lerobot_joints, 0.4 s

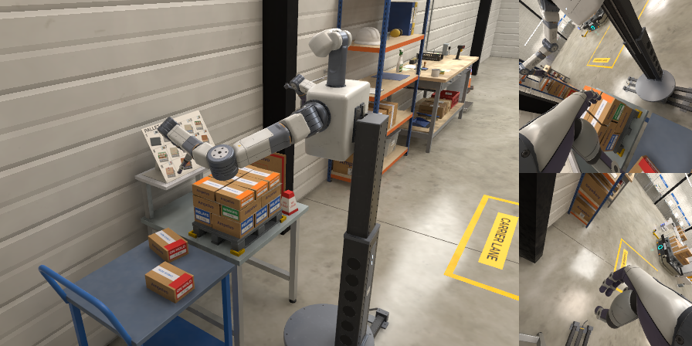R joints 41 59 -16 64 24 -106 80, 478 -685 466, -7 15 -99, -25 -96 -12, 26, tips 15 26 124, 23 67 126, 6 68 125, -10 40 66, -22 39 59. L joints 58 56 -50 82 -72 101 80, 508 324 488, 11 -5 -99, 55 83 2, 96, tips 15 28 114, 21 -121 114, 4 -122 115, -13 -122 112, -28 -118 91. Torso joints 936. Base. Camera -537 1579 1202, 47 -78 -41, -86 -51 -1
{"right_j1.pos": 41.1, "right_j2.pos": 58.7, "right_j3.pos": -16.4, "right_j4.pos": 63.5, "right_j5.pos": 24.3, "right_j6.pos": -105.9, "right_j7.pos": 79.6, "right_grip.pos": 27, "right_thumb_x.pos": 15.3, "right_thumb_y.pos": 26.3, "right_thumb_z.pos": 124.2, "right_index_x.pos": 23.5, "right_index_y.pos": 67.1, "right_index_z.pos": 125.5, "right_middle_x.pos": 6.5, "right_middle_y.pos": 67.7, "right_middle_z.pos": 125.3, "right_ring_x.pos": -9.8, "right_ring_y.pos": 40.2, "right_ring_z.pos": 66.1, "right_little_x.pos": -21.7, "right_little_y.pos": 39.1, "right_little_z.pos": 59.4, "left_j1.pos": 58.3, "left_j2.pos": 55.6, "left_j3.pos": -50.5, "left_j4.pos": 82.1, "left_j5.pos": -72.1, "left_j6.pos": 100.9, "left_j7.pos": 79.5, "left_grip.pos": 100, "left_thumb_x.pos": 15.1, "left_thumb_y.pos": 28.1, "left_thumb_z.pos": 114.0, "left_index_x.pos": 21.0, "left_index_y.pos": -121.1, "left_index_z.pos": 114.3, "left_middle_x.pos": 3.7, "left_middle_y.pos": -122.2, "left_middle_z.pos": 115.1, "left_ring_x.pos": -12.9, "left_ring_y.pos": -122.4, "left_ring_z.pos": 111.6, "left_little_x.pos": -28.5, "left_little_y.pos": -118.3, "left_little_z.pos": 91.1, "t1.pos": 935.6, "forward.pos": 0.0, "left.pos": 0.0, "turn_left.pos": 0.0}

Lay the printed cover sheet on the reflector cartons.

{"right_j1.pos": 44.1, "right_j2.pos": 47.2, "right_j3.pos": -23.4, "right_j4.pos": 65.7, "right_j5.pos": 17.5, "right_j6.pos": -105.6, "right_j7.pos": 88.0, "right_grip.pos": 27, "right_thumb_x.pos": 15.4, "right_thumb_y.pos": 25.9, "right_thumb_z.pos": 124.2, "right_index_x.pos": 24.1, "right_index_y.pos": 66.4, "right_index_z.pos": 125.3, "right_middle_x.pos": 6.5, "right_middle_y.pos": 67.8, "right_middle_z.pos": 124.9, "right_ring_x.pos": -9.9, "right_ring_y.pos": 40.3, "right_ring_z.pos": 66.3, "right_little_x.pos": -21.0, "right_little_y.pos": 39.3, "right_little_z.pos": 59.1, "left_j1.pos": 58.2, "left_j2.pos": 55.6, "left_j3.pos": -50.4, "left_j4.pos": 82.1, "left_j5.pos": -72.1, "left_j6.pos": 100.9, "left_j7.pos": 79.5, "left_grip.pos": 100, "left_thumb_x.pos": 14.7, "left_thumb_y.pos": 27.3, "left_thumb_z.pos": 114.4, "left_index_x.pos": 20.9, "left_index_y.pos": -120.8, "left_index_z.pos": 114.1, "left_middle_x.pos": 3.8, "left_middle_y.pos": -122.5, "left_middle_z.pos": 115.4, "left_ring_x.pos": -12.9, "left_ring_y.pos": -122.0, "left_ring_z.pos": 112.1, "left_little_x.pos": -28.2, "left_little_y.pos": -118.6, "left_little_z.pos": 91.1, "t1.pos": 936.0, "forward.pos": 0.0, "left.pos": 0.1, "turn_left.pos": 0.0}
